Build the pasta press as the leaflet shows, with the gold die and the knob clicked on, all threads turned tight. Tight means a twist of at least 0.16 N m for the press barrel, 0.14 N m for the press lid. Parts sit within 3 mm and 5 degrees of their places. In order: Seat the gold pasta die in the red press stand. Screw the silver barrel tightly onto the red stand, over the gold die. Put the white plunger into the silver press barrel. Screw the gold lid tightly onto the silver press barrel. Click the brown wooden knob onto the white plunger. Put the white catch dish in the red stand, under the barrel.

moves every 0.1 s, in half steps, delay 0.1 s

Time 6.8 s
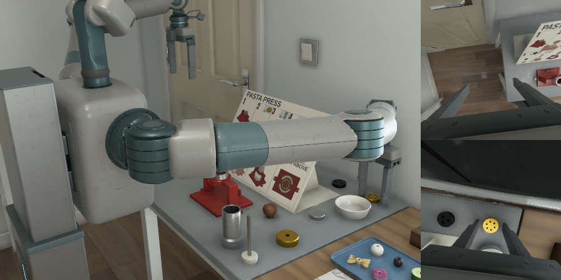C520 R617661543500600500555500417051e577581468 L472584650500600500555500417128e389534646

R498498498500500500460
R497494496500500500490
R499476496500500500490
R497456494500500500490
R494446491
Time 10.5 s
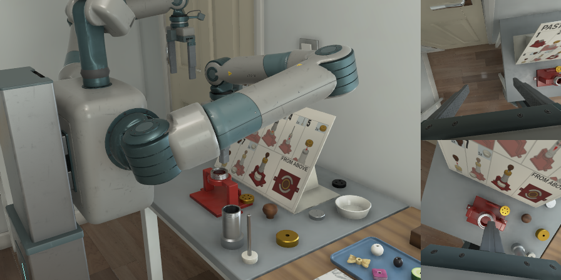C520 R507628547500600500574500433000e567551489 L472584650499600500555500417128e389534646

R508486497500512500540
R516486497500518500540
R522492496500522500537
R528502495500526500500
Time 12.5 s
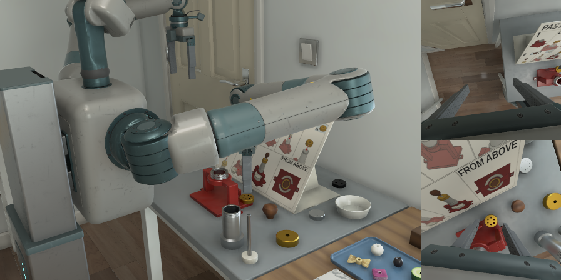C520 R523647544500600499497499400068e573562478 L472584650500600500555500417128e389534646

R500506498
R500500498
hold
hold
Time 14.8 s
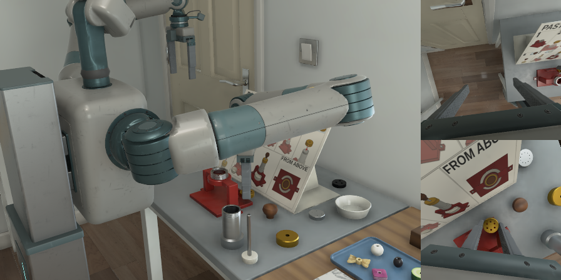C520 R523652544500600500489500401044e574564478 L472584650500600500555500417128e389534646

R511438514
R506438513
R500444510e492462501
R491452506
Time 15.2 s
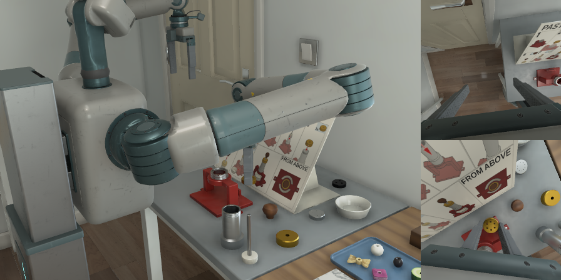C520 R525642546500600500488500401044e573558478 L472584650500600500555500417128e389534646

R485456505
R476458502
R470460501
R462464500500502500500
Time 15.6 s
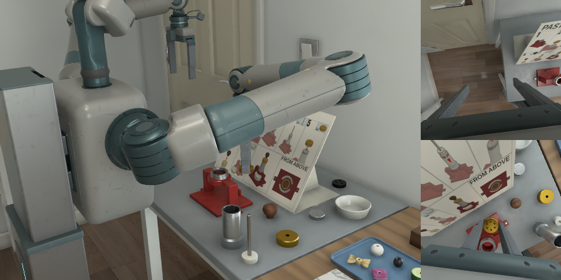C520 R523634547500600500488500401044e571552479 L472584650500600500555500417128e389534646

R455470500
R448476503
R444482503
R444488505
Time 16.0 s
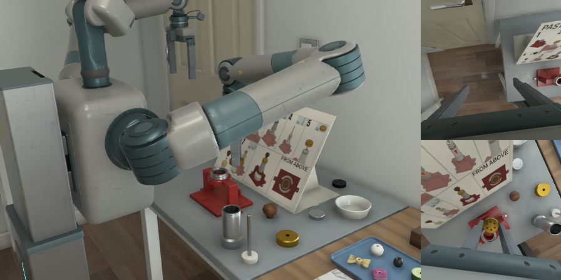C520 R516629548500600500487500401044e568548483 L472584650499600500555500417128e389534646

R450496504
R458506503
R466514502
R478512500
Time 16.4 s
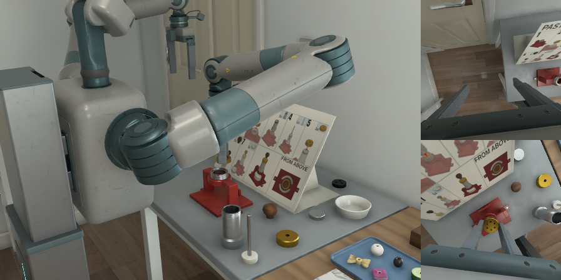C520 R506628549500600500487500401044e565546490 L472584650500600500555500417128e389534646

hold
R498500498
hold
hold
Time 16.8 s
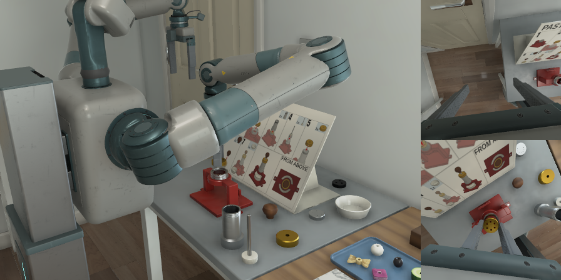C520 R503629550500600500487500401044e564547493 L472584650500600500555500417128e389534646

hold
R499498496
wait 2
R499516496e502506502
R499530496
R499536496
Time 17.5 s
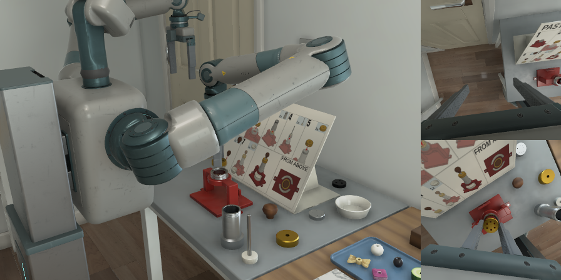C520 R503630550500600500487500401044e564547493 L472584650500600500555500417128e389534646

R499530496
R499518496
hold
hold
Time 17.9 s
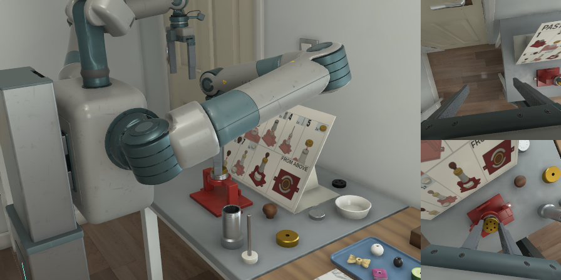C520 R503636549500600500487500401044e565550494 L472585650500600500555500417128e389534646

R499500496500500500514
hold
R500500498
hold
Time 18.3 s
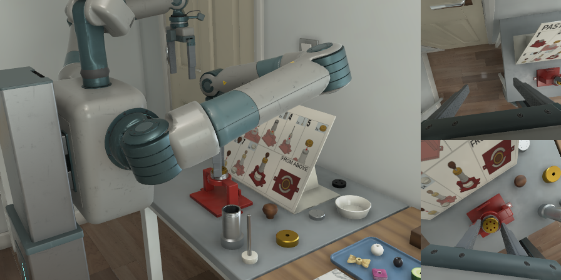C520 R503636549500600500487500401058e565550494 L472584650500600500555500417128e389534646

R500496498500500500516
R500480498
R501462496502498500500
R503454493502494500500
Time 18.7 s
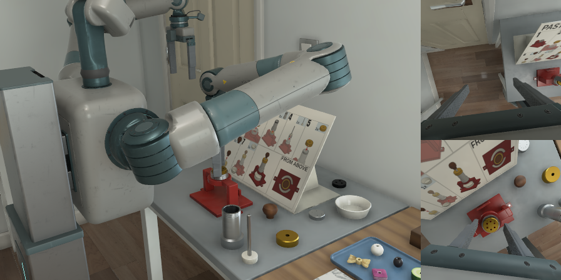C520 R503635549500600500487500401074e565550494 L472585650500600500555500417128e389534646

R507460491500490500500
R510470488500488500500
R518480485500488500500
R525488478500486500500
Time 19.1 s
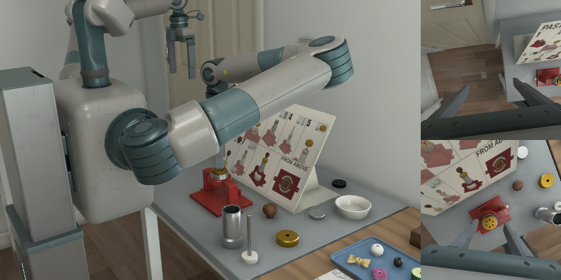C520 R505628548500600500493500400074e565546491 L472584650500600500555500417128e389534646

R529494471500484500500
R540500461500478500500e523510445
R551504453500472500500e527514432
R562504447500470500500
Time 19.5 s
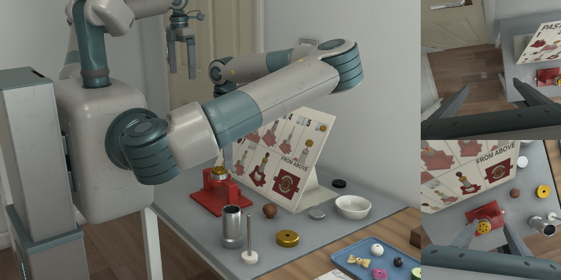C520 R511627543500600500505500400074e568547483 L472584650500600500555500417128e389534646

R565504442500468500500
R565508442500468500500
R564510445500468498500
R553510454500472498500
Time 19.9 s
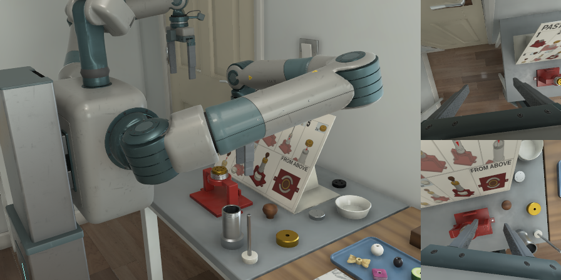C520 R523629533499600501525501403074e573551468 L472584650500600500555500417128e389534646

R538508463500480498500
R523504478500488500500
hold
hold
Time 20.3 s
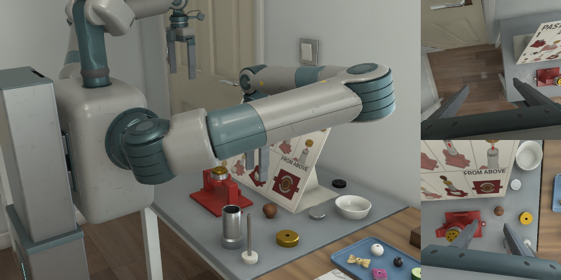C520 R529630528500600501536501407074e576555457 L472584650500600500555500417128e389534646

hold
B499500500
B492500500
B479500500
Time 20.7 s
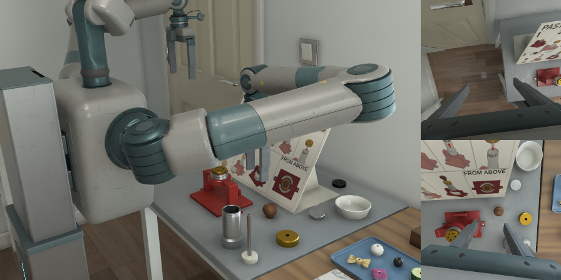C520 R529630528500600500536501407074e576555456 L472585650499600500555500417128e389534646

L495494493 B464501500
B451501500
B444501499
B442501499
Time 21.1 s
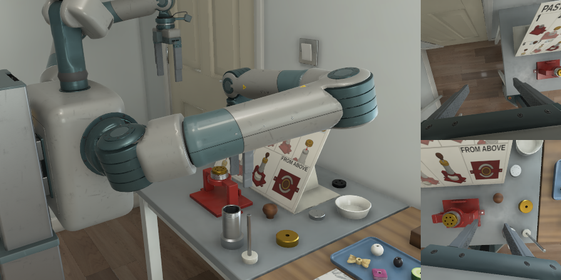C520 R515630518500600500536500407074e564555449 L458584641499600500555500417128e376534638

B445501500
B452501500
B463501500
B477501500
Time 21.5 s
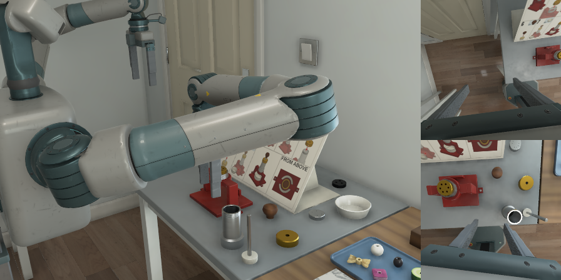C520 R495630506500600501536501407074e544555436 L438584628500600500555500417128e357534625

B491500500
hold
hold
hold
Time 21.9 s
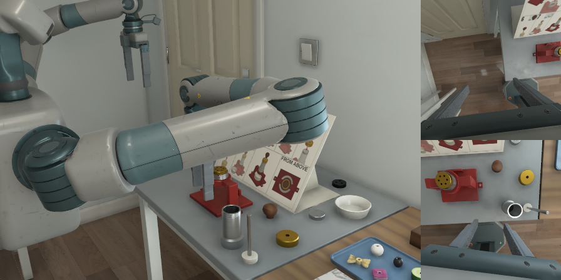C520 R493631504500600500536501407074e538556432 L436585627499600500555500417128e353534622

hold
hold
hold
hold
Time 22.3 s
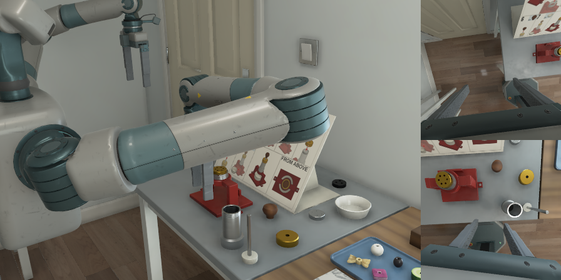C520 R492630504500600501536501407074e538555432 L435584626500600500555500417128e352534622

hold
hold
hold
R501490496500496500500
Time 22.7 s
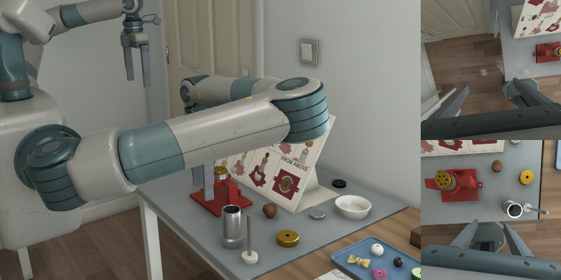C520 R492630504500600500536501407074e538555432 L436584626499600500555500417128e352534622

R505484493500490500500
R510484490500488500500
R514488487500486500500
R520494484500484500500
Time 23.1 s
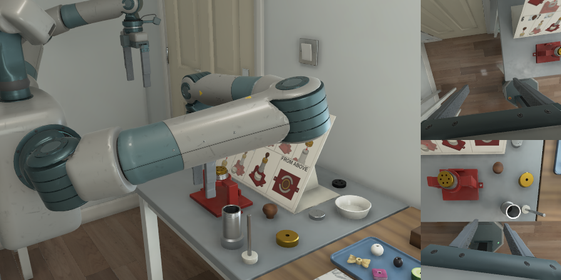C520 R494628503500600500541500409074e538555431 L435584626500600500555500417128e352534622

R525500480500482500500
R530504477500478500500
R534506474500476500500
R538506471500474498500
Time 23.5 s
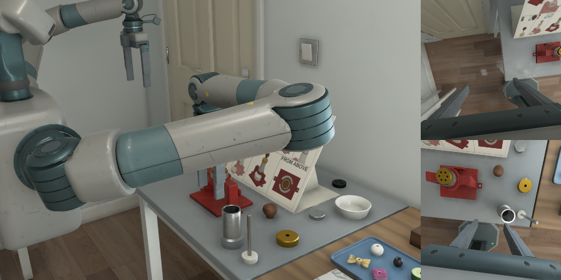C520 R498628500499600500552501415074e539556426 L436584626500600500555500417128e352534622

R539504469500474498500
R538502471500474498500
R534500474500476500500e498506462
R527504479500480500500
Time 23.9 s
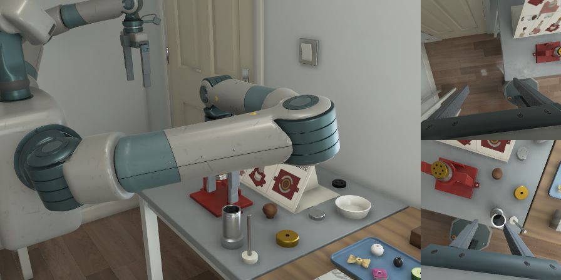C520 R505629495500600500565500424074e539560418 L436584626500600500555500417128e352534622

R521506482500484500500
R516512487500486498500
R512514490500488498500
R505512493500492500500
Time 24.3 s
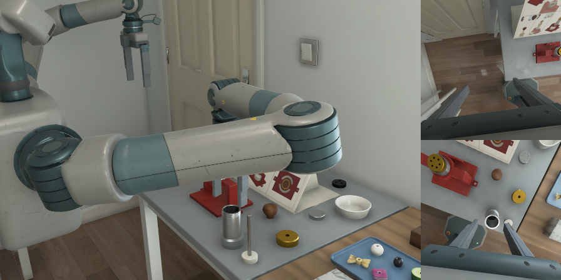C520 R510631492500600500573500432074e539561413 L436584626500600500555500417128e352534622

R501504496500496500500
hold
hold
hold
hold
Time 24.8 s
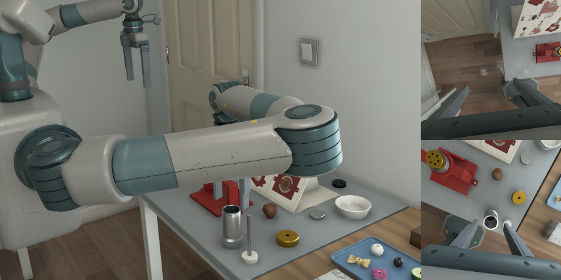C520 R510632492500600500575500434074e539562412 L436584626500600500555500417128e352534622

R500516498
R500534498
R500550498
R500554498
R498550498
